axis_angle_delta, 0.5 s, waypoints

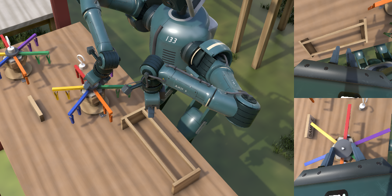R 425 -52 916, 15 -50 -85, -95 -30 1, 52. L 344 242 972, 0 0 -100, -52 -85 0, 22. Base. Camera 809 874 1892, -39 -55 -74, -82 57 1

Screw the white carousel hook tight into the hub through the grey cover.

right position: -0.1 0.1 -0.4; gripper: 6.8
base: 0.0 0.0 0.0
